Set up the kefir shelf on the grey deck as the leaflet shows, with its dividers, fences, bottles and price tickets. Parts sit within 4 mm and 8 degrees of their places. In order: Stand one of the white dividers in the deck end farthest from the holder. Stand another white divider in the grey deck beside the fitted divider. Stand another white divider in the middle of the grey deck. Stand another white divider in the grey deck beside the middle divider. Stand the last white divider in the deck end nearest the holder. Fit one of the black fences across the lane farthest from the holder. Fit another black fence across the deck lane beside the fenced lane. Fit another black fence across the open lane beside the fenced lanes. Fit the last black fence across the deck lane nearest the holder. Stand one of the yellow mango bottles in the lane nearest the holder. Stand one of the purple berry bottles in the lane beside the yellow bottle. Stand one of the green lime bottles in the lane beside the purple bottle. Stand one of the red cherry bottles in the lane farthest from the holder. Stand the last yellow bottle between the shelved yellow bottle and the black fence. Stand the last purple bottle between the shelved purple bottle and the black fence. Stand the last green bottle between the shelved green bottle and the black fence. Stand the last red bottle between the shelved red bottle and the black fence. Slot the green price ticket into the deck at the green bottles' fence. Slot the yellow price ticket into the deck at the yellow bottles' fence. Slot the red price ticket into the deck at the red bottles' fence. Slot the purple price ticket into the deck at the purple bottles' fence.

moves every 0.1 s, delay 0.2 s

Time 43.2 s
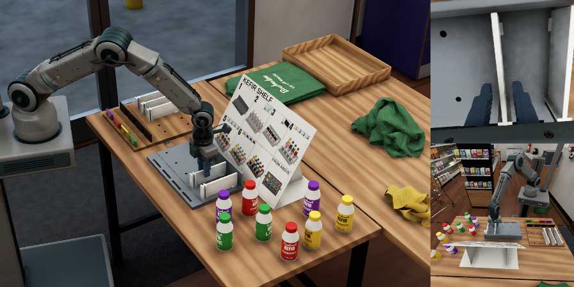C535 R494847698501600500551500414024e428730702

R478486550
R476498555
R476500556
R476501555
R476501555
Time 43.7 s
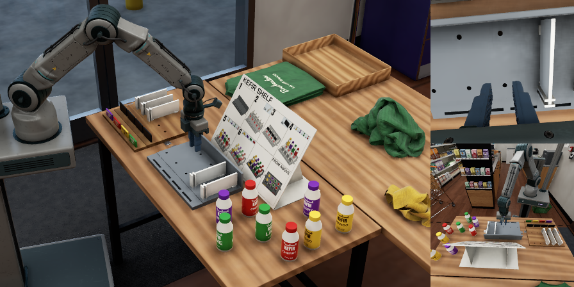C535 R486835718501600500551499414024e420718713

R476501555
R475501555500500500503
R475500555
R476501555
R477501555
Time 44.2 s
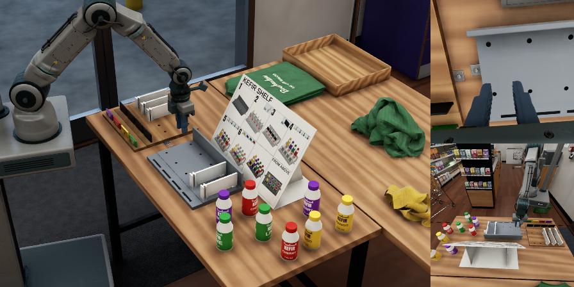C535 R474835746501600500551499414027e416713729

R476501555
R476500556
R476501556
R476503555e495504527
R477507553e497507527
